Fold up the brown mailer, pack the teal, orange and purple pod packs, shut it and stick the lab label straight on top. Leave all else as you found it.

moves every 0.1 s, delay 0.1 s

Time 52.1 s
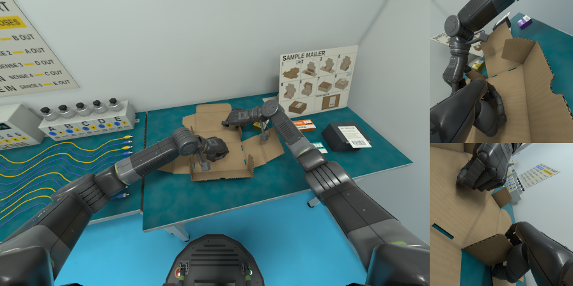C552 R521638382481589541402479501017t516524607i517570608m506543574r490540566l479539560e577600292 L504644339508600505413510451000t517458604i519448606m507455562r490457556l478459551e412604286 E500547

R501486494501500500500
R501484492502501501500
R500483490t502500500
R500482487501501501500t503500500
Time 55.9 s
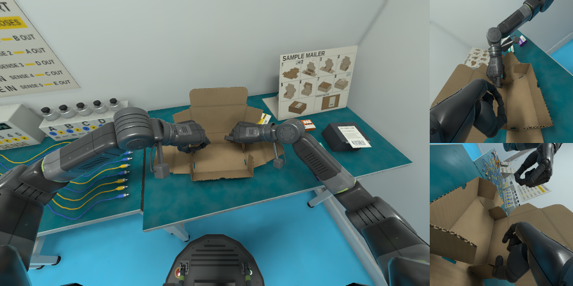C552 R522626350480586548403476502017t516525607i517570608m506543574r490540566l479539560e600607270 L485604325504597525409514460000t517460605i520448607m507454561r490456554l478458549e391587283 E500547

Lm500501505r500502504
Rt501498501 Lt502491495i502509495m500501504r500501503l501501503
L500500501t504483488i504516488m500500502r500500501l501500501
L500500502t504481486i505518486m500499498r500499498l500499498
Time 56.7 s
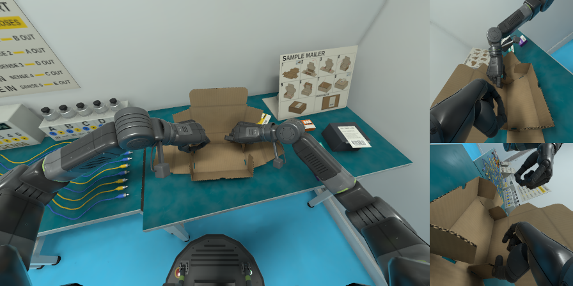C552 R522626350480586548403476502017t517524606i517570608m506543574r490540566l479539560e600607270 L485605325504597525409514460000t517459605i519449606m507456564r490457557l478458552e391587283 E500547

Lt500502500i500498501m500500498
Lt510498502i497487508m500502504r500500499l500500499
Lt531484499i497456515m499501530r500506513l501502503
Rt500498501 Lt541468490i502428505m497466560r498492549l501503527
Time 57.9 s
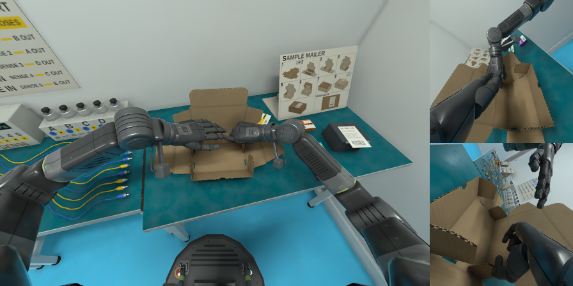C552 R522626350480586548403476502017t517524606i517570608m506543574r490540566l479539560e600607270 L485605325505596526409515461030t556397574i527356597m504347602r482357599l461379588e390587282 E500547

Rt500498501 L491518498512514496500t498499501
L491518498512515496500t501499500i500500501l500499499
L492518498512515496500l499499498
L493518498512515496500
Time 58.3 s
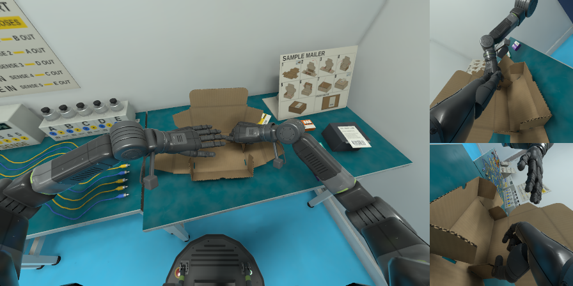C552 R522626350480586548403476502017t517524606i517570608m506543574r490540566l479539560e600607271 L483611325515591538405524482030t555396574i527356596m504346602r482355598l460377585e382588271 E500547

L494517496513515496500i500500499
Rt500498502 L494517496513515496500l500499499
L495517497512515496500i500500499
L496519499512514496500i500500501
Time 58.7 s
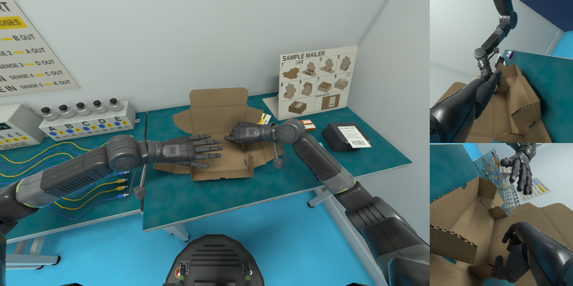C552 R522626350480586548403476502017t517524606i517570608m506543574r490540566l479539560e600607271 L481618324529582549405530506029t556396574i527356596m504346602r482355598l460378586e377585264 E500547

Rt500499501 L498522503511512496500i500500501l500499498
L500525505509509497500
L502526507505506499500
L502524507502503500500l500499499
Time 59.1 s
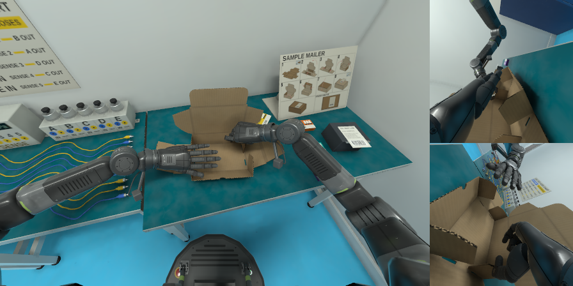C552 R522626350480586548403476502017t517524606i517570608m506543574r490540566l479539560e600607271 L480626325541574554409533524029t556396574i527356597m504346602r482355598l460378586e378589262 E500547

L501519510499501500500
L500513512496500500500l500498498
L500507515491500499500l499498498e508503513
L500504516485500499500
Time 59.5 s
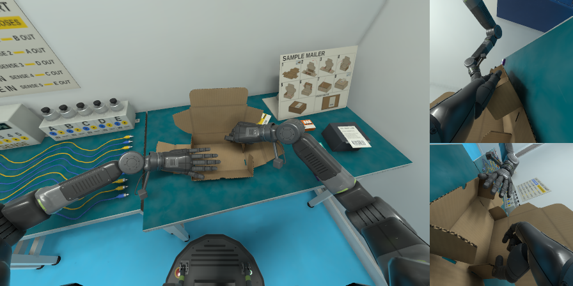C552 R522626350480586548403476502017t517524606i517570608m506543574r490540566l479539560e600607271 L481633329542575551409534525029t556396574i527356597m504346602r482355598l460377585e381593264 E500547

L499504517481500499500
L499506517479500499500l500501500
Rt501498500 L499508517480500499500t499500501l501501501
L500509516480500499500
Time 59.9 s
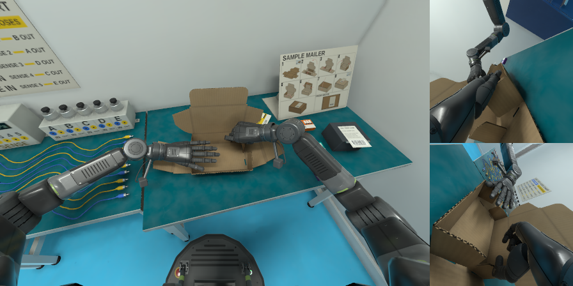C552 R522625350480586548403476502017t516524606i517570608m506543574r490540566l479539560e600607271 L481635334544585531410541515029t556396574i527356597m504346602r482355598l460377584e386593272 E500547

L500511515480500499500
L500511513480500499500t501501501
L500510510483499499500
L501509505485499499500t501501501
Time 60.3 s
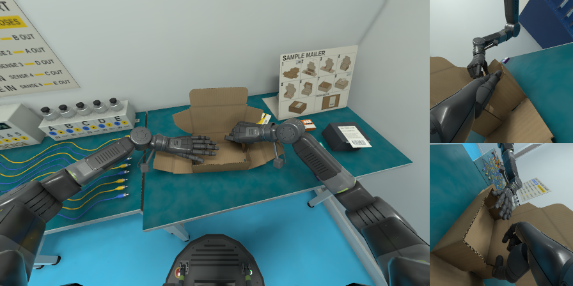C552 R522625350480586548403476502017t517524605i517570608m506543574r490540566l479539560e600607270 L481639338545589507411545504029t556396574i527356597m504346602r482355598l460377585e393595279 E500547

L501509499484500499500
Rt501499501 L501509494483500499500e509500508
L501507494487500499500t499500501
L500505497494500500500
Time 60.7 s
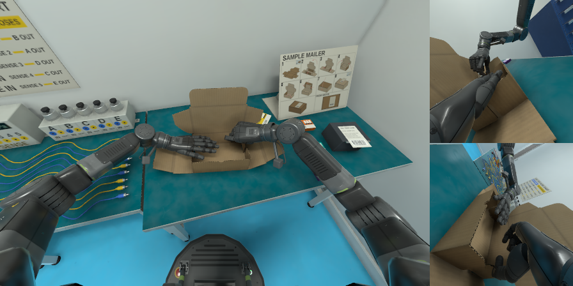C552 R522626350480586548403476502017t517524605i517570608m506543574r490540566l479539560e600607270 L481641337547588489412546494030t557397574i527356597m504346602r482355598l460377585e396595282 E500547

hold
Lt497500500
Ll499501501
R501497502 Lt498500500
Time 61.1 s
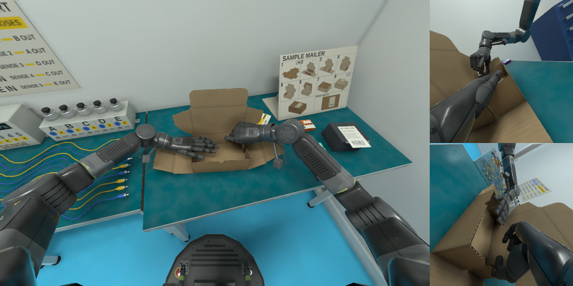C552 R522626350480586548403476502017t517524606i517570608m506543574r490540566l479539560e600607271 L481641337547587487412546493029t555396574i527356597m504346602r482355598l460377585e396595282 E500547

R501487501 Lt502501500
R500476501 Lt504501501
R499471500t500501500
R500476500
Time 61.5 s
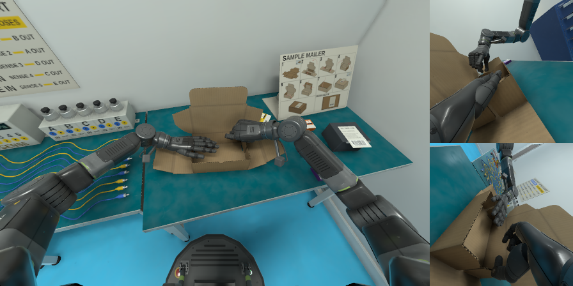C552 R522620350479586547403476501018t518523606i517570608m506543574r490540566l479539560e601605272 L481641337547588487412546493030t558397574i527356597m504346602r482355598l460378585e396595281 E500547

R500487499 Lt495499501
R500495500 Lt496499501l501500500
Lt495499500
Lt497499500
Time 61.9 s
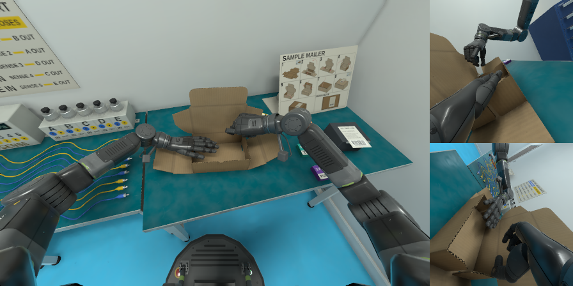C552 R522616350479586547403476501017t518524606i517570608m506543574r490540566l479539560e601604274 L481641337547588488411546493029t554396575i527356597m504346602r482355598l460378585e396595282 E500547

hold
Ll500499499
hold
R500500500 Lt498499500
hold
Lt499500500
Lt501500500l500500501
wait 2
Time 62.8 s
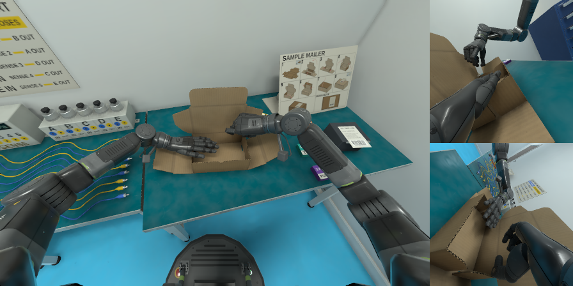C552 R522616350479586547403476501017t518524606i517570608m506543574r490540566l479539560e601604274 L481641337547588488411546494029t555396574i527356597m504346602r482355598l460376585e396595282 E500547

Lt500501501l500501501
Lt501501501l500502502
Rt500498504i500504506m500500505 Lt500501501
Rt500489514i500515515m499505523 Ll499500499
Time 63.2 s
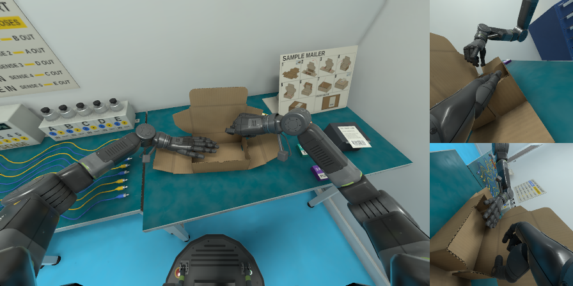C552 R522616350479586547403476501018t517524607i517571609m506543575r490540566l479539560e601604273 L481641337547588488411546494029t556396574i527356597m504346602r482355598l461378587e396595282 E500547

Rt501476518i503527517m499528544
Rt498468511i506529509m500552543 Ll499499498
Rt498475503i505516502m501555526 Lt499500500
Rt497487499i504508499m501538507
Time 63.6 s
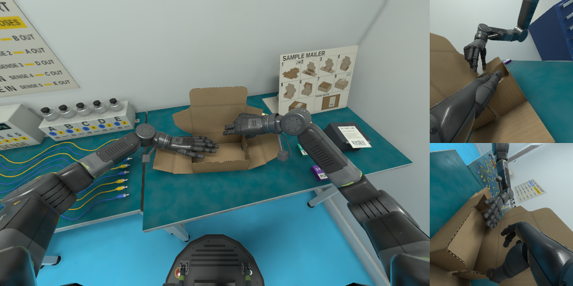C552 R522616350479586547403476501088t516493624i522603625m505589625r490540566l479539560e601604273 L481641337547588487411546493029t555396574i527356597m504346602r482355598l459377585e396595282 E500547

Rt499495499 Ll500499499
hold
Lt501500501
Ll501500500
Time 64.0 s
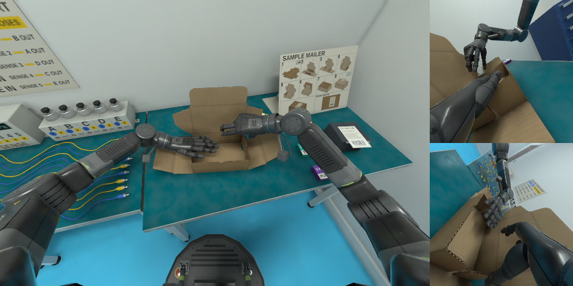C552 R522616350479586547403476501096t515488623i523604625m506606625r490540566l479539560e601604273 L481641337547588487411546493029t555396574i527356597m504346602r482355598l459377584e396595282 E500547

Ll501500501
Lt500501500l501501501
Lt501501500l500501502
Lt501500500
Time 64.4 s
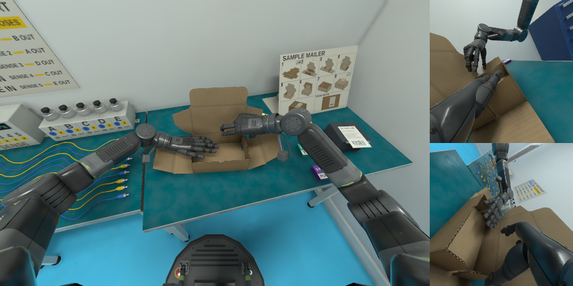C552 R522616350479586547403476501096t515488623i523604625m506606625r490540566l479539560e601604273 L481641337547588487412546493030t555396574i527356597m504346602r482355598l460377585e396595282 E500547

Lt500499500
Lt500500501l500501501
Lt499500500l501502502
Lt500501500
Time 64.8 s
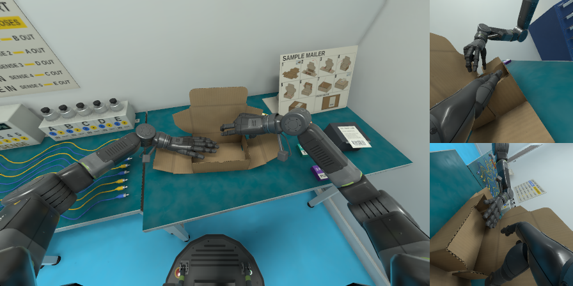C552 R522616350479586547403476501096t515488623i523604625m506606625r490540566l479539560e601604274 L481641337547588487411546493030t557396574i527356597m504346602r482355598l460378587e396595282 E500547

Ll500500499
Lt500500501l499499498
Lt498499501l499498498
Lt497499501
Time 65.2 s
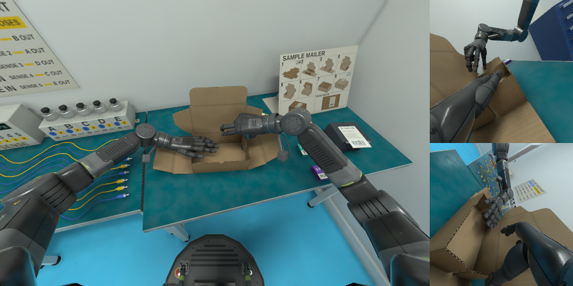C552 R522616350479586547403476501096t515488623i523604625m506606625r490540566l479539560e601604273 L481641337547588487411546493030t557396574i527356597m504346602r482355598l460377585e396595282 E500547

Lt498500501
Ll500500499
Ll500500499
hold
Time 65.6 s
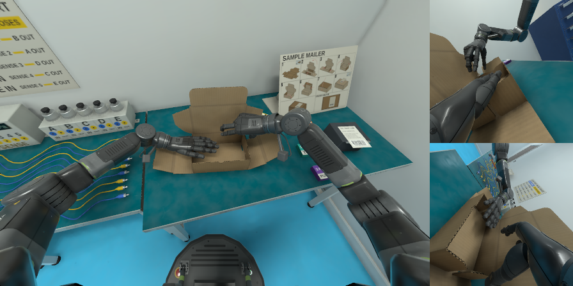C552 R522616350479586547403476501096t515488623i523604625m506606625r490540566l479539560e601604273 L481641337547588487412546493029t555396575i527356597m504346602r482355598l460377584e396595282 E500547

Ll500500501
Ll500500501
hold
Ll500501501
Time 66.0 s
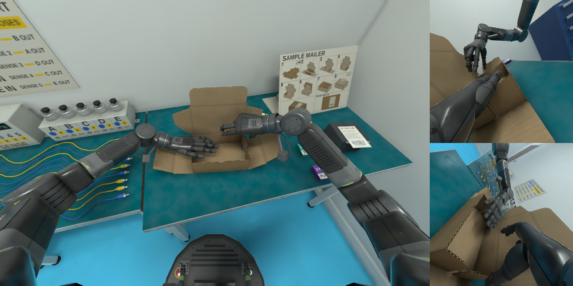C552 R522616350479586547403476501096t515488623i523604625m506606625r490540566l479539560e601604273 L481641337547588487411546493029t555396575i527356597m504346602r482355598l460377585e396595282 E500547

hold
hold
Ll500500499
Lt499500500
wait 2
Lt501500500l500499499
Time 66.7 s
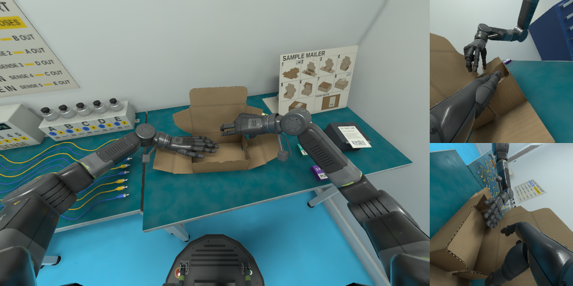C552 R522616350479586547403476501096t515488623i523604625m506606625r490540566l479539560e601604273 L481641337547588487412546493029t554396574i527356597m504346602r482355598l460377584e396595282 E500547

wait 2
Lt499500500
Lt499500500l500501501
hold
Ll500500501
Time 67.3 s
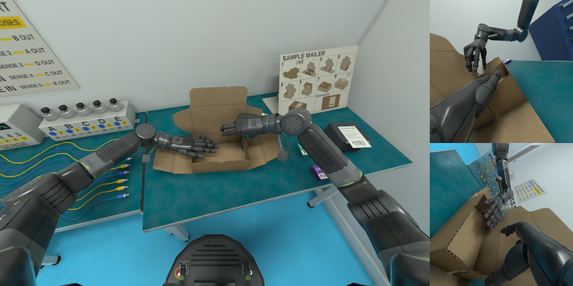C552 R522616350479586547403476501096t515488623i523604625m506606625r490540566l479539560e601604273 L481641337547588487412546493029t554396574i527356597m504346602r482355598l460377584e396595282 E500547

hold
Lt499500501l500501502
Ll500500501
Lt498500501
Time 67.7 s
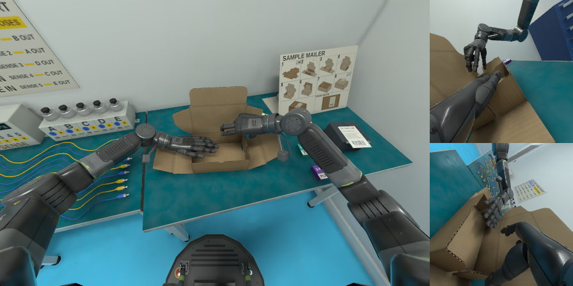C552 R522616350479586547403476501096t515488623i523604625m506606625r490540566l479539560e601604273 L481641337547588487411546493029t554396574i527356597m504346602r482355598l460377585e396595282 E500547

Lt498500500l500501500
hold
Lt499500500
Lt500500501l500499498
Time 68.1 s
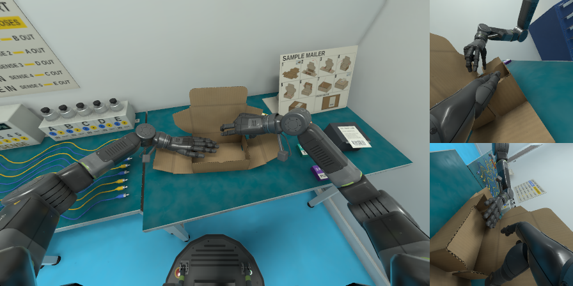C552 R522616350479586547403476501096t515488623i523604625m506606625r490540566l479539560e601604273 L481641337547588487411546493028t551395574i527356597m504346602r482355598l461379588e396595282 E500547

R506495496499500500500t500510501i500495500m500494500 Lt501500501
R520488489498501501500t500516501i500490500m500489500 Lt500500501
R534481483496502503500t500516501i500490500m500487500 Ll499498496
R540479480493503505500t500512500i501494498m500488500 Lt498500500
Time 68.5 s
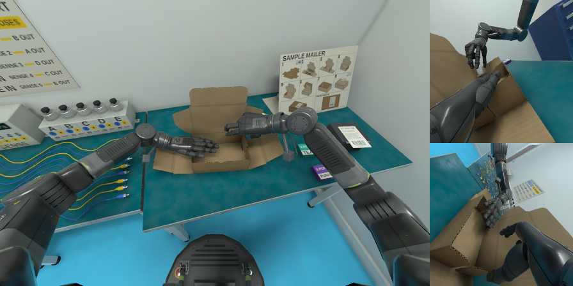C552 R528612347479586546403474503077t515502624i523594626m506596625r490540566l479539560e607601270 L481641337547588487411546494028t553395574i527356597m504346602r482355598l461380589e396595282 E500547

R542480482491503506500i501493499m500489500 Ll499497495
R543484486490503506500i500495500m500495500 Lt497500500l499497495
R545489492490503506500i500494500m501496500 Lt497499501l499497494
R548495498490503506500t500506500i500498500 Lt499499501l499497494
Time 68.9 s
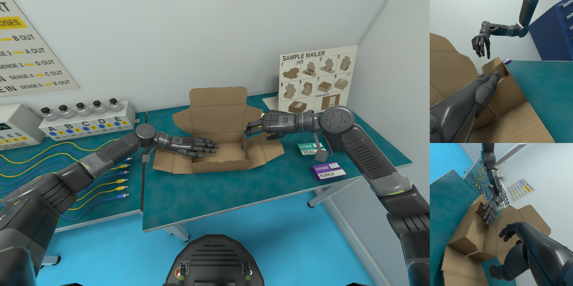C552 R545606341473589536406467511063t515509624i524587625m506586625r490540566l479539560e617596261 L481641337547588487411546493028t550395574i527356597m504346602r482355598l460378587e396595282 E500547

R548500503490503506500t500501500i500498500 Lt499499501l499496493
R549502507490504506500i500499500m500499500 Lt501501500l499496492
R548503508490504505500 Lt502501500l499496492
R548503508490504505500i500499500 Lt500501500l499496492
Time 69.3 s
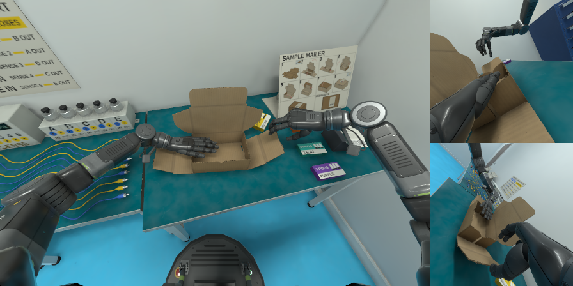C552 R564606342467591526410461520060t515510624i524585625m507585625r490540566l479539560e621592257 L481641337547588488411546493028t551395574i527356597m504346602r482355598l459375582e396595282 E500547

R540508506492502505500 Lt501501500l500497493
R525517502495500503500 Ll500497493
R509526497498497500500 Lt500500501l500497493
R501530496500497499500 Ll499498493
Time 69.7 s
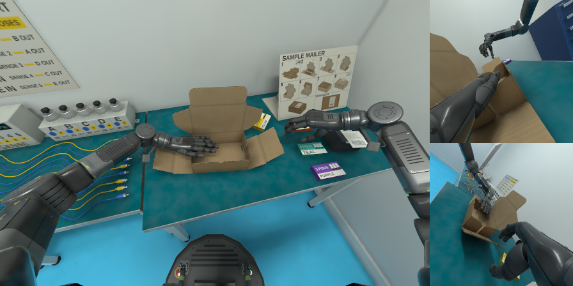C552 R575612343462591519412459524060t515510624i524584625m507584625r490540566l479539560e620593257 L481641337546588487411546493028t551395574i527356597m504346602r482355598l459372578e396595282 E500547

R498531497500497499500 Lt499499500
R496531499500497500500 Ll499499495
R490525499500496501500 Lt499500500l500502500
R481514499501497504500 Lt501501500l500502503
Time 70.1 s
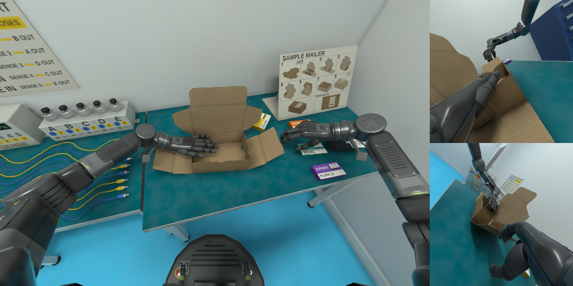C552 R574624342461591517411458519059t515510624i524584625m506584625r490540566l479539560e617598257 L481641337547588487411546493028t551394574i527356597m504346602r482355598l458371572e396595282 E500547

R474503499502497508500
R472498499502497512500 Ll501501504
R472496499502496515500 Lt500500501l501502504
R474494499502496516500 Ll501502504
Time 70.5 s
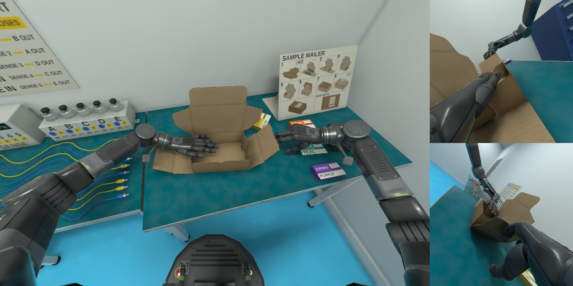C552 R563625342448584517417446515059t515510624i524584625m507584625r490540566l479539560e612603258 L481641337547588487411546493028t552395574i527356597m504346602r482355598l459373577e396595282 E500547

R474491499503496516500 Lt499500501l500502503
R475489500503496515500 Ll500502503
R474490500502496514500 Ll500502503
R473494501501496511500e485510508 Lt499500500l501502503
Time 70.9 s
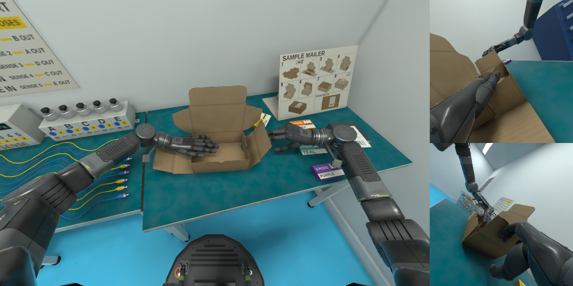C552 R553621342431570517430429508059t515510624i524584625m506584625r490540566l479539560e605609260 L481641337547588487411546493028t551395574i527356597m504346602r482355598l460376581e396595282 E500547

R472499502501497509500e485509508 Lt499500500l501502505
R472501503501497508500 Lt498500500
R472500502501498506500
R471500500500499504500 Lt499500501l500502502
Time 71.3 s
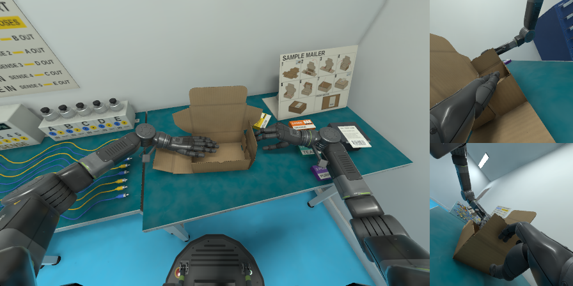C552 R542620343423562514438422504059t515510624i524584625m507584625r490540566l479539560e599612263 L481641337547588487411546493028t549394574i527356597m504346602r482355598l460377586e396595282 E500547

R471499498500500501500
R470500497i500502500 Ll500502502
R475499498 Ll499500500
R484500498 Ll500499499
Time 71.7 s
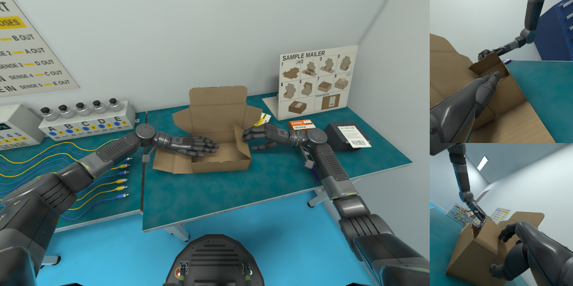C552 R531620342422561514439421504059t515510624i524584625m507584625r490540566l479539560e595615263 L481641337547588487411546493028t550394575i527356597m504346602r482355598l460379587e396595282 E500547

Ll500499499
Ri500501501
Ll500499499
hold
Rt500503500m500498500
R499501500500498495500t500509500i500493499m500492500 Ll500501500
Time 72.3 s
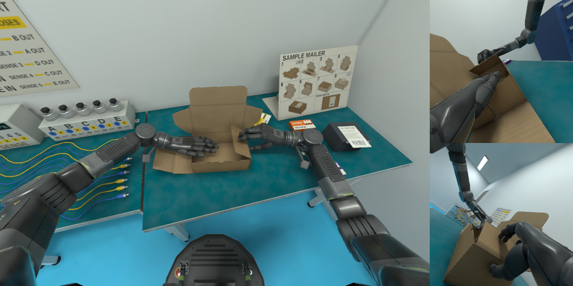C552 R530620342422561514439421504060t515510624i523586626m507584625r490540566l479539560e594616263 L481641337547588487411546493028t549394575i527356597m504346602r482355598l460377585e396595282 E500547

R498502500500496490500t500513500i500490499m500488500 Lt500500499
R497503500499494485500t500499500m500488500 L499504497
R496503499498494482500i500489500m500495500 L499503497
R497503499498493478500i500496500m500494500 L499502498l500501501
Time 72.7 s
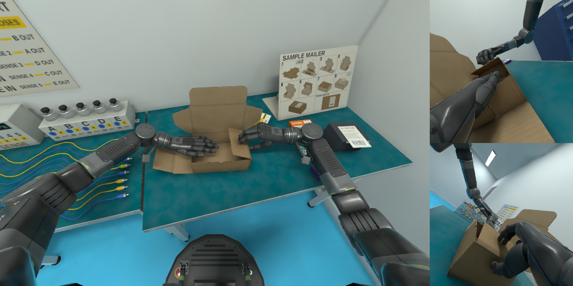C552 R530622342433574508426433501047t515513624i523575625m506574626r490540566l479539560e597611267 L481641337546588487411546493027t549394573i527356597m504346602r482355598l460378585e396595281 E500547

R498503499498494477500t500498500i500496500 L500501498t500500501
R498503499499496477500t500507500m500497499e509479519 Ll500500501
R498503499500498479500t500509500i500497500m500496499r500500499l500500499
R498501499501499486500m500497499r500500498l500500498
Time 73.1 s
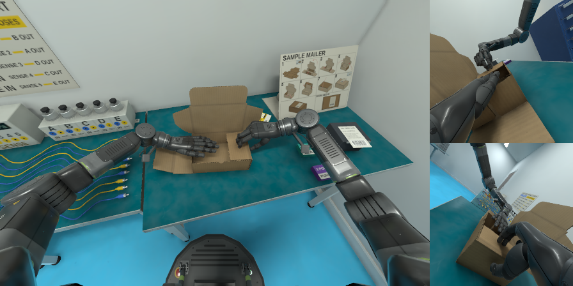C553 R530624342457590504410457497040t515516624i523571625m506572625r490540566l479539559e600604274 L481641336547588487411546493028t550394574i527356597m504346602r482355598l460378586e396595281 E500547

Ll500499499
Rm500498499
Rl500500499
Rr500501499
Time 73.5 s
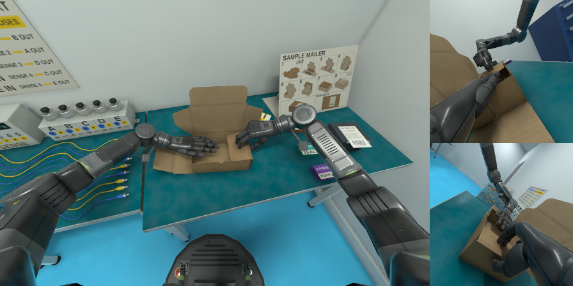C553 R530624342462592504407462497036t515520624i523570625m506571625r490540564l479539558e601602275 L481641336547587487412546493027t550394574i527356597m504346602r482355598l460377585e396595281 E500547

R499500500500500497500
R498502500498500491500
R496503500498499485500 Lt500500501
R495504500497499483500 L500503498
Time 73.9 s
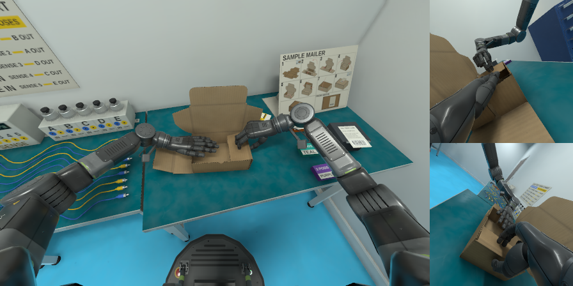C552 R530625342472596502404472497035t515520624i523570625m506570624r490541563l478539557e600600278 L481641336547587487412546493028t550394574i527356597m504346602r482355598l460377585e396595281 E500547

R495505500498499484500 L500504498t502501501
R497508499499500485500 L500505498t502502500
R498509499500500488500 Lt503502500l499500500
L500505497t503502500
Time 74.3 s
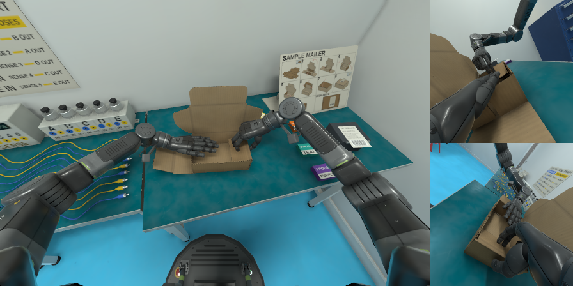C552 R529627342491600500400491497035t515520624i523570625m506570624r490541563l478539557e598597283 L481641337547587487412546493028t549394574i527356597m504346602r482355598l460376584e396595282 E500547

R500502499 Lt505502501
Ll500500499
Lt503501501
Lt502501500l501500500
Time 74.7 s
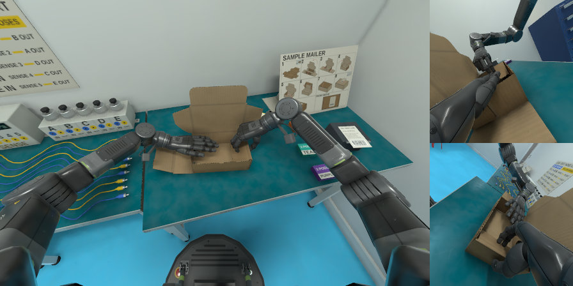C553 R529628342493600500400493497035t515520624i523570625m506570624r490541563l478539557e598597283 L481641337547587486412546493028t552395575i527356597m504346602r482355598l459377584e396595282 E500547

Ll501501501
Lt501501500
Lt501501500
Lt501500500
Lt503501500
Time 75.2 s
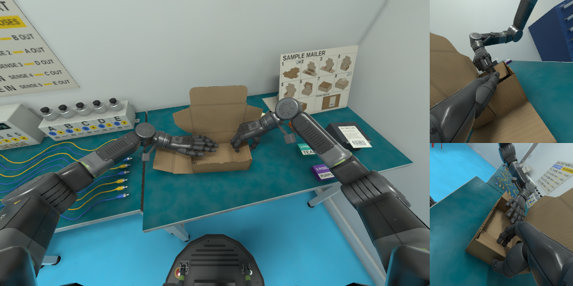C553 R529628342493600500400493497035t515520624i523570625m506570624r490541563l478539557e598597283 L481641337547587486412546493028t549395574i527356597m504346602r482355598l460378585e396595282 E500547

Lt502500500
hold
R502502499
R503503499500500499500 Lt501501501l499500500
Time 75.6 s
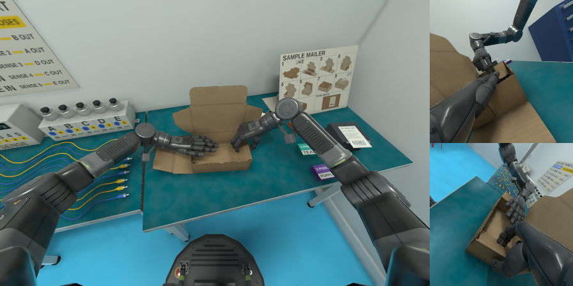C553 R529628342493600500400493497035t515520624i523570625m506570624r490541563l478539557e598597283 L481641337547587486412546493027t550394574i527356597m504346602r482355598l460378585e396595282 E500547

R504503499
R504503500
R504503500500500499500 Lt501501501l500500501
R504503500t500505499i500496499m500495500
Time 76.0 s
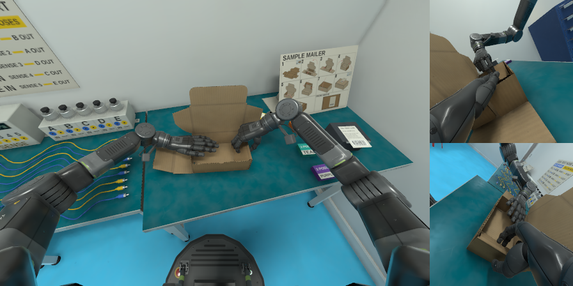C552 R530629342494600500400494497035t515520624i523570625m506570624r490541563l478539557e598597283 L481641337547587486412546493028t549394574i527356597m504346602r482355598l460377585e396595282 E500547

R505503499
R505503499i500496500m500495500
Rt500503500i500496500m500495500 Ll501501501
Ri500496500 Lt501501501
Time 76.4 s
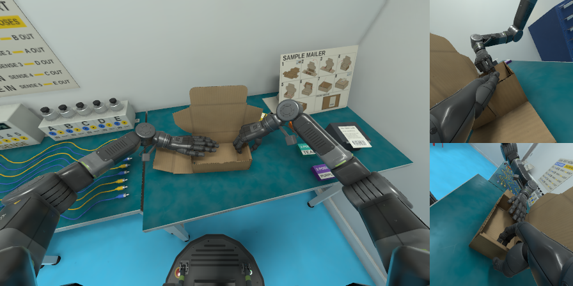C553 R531630342494600500400494497028t515525623i524567625m506567625r490541563l478539557e598597283 L481641337547587486412546493028t549394574i527356597m504346602r482355598l460378586e396595282 E500547

Rt500504500i500495499m500495499
Rt500505499i499495499m500494498 Ll500499499
Rt500506499i499494499m500493498r500500499
Rt501506499i499494499l500500499
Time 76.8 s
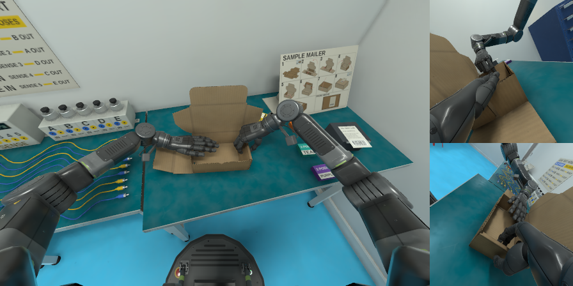C553 R531630342494600500400494497019t515530623i523564625m507564624r490541563l478539557e598597282 L481641337547587486412546493028t549395574i527356597m504346602r482355598l460377585e396595282 E500547

Rt501506499i500494499m499493499 Ll500499499
Rt501507498i500494498m499493498r500500499 Ll499499499
R502499500500500503500t501509498i499493498m499492498 Ll499499498
R503499500500500509500t501510497i499492498m500491497l501501499 Ll499500500
R504499500500500514500t501511497i499492498m500491497
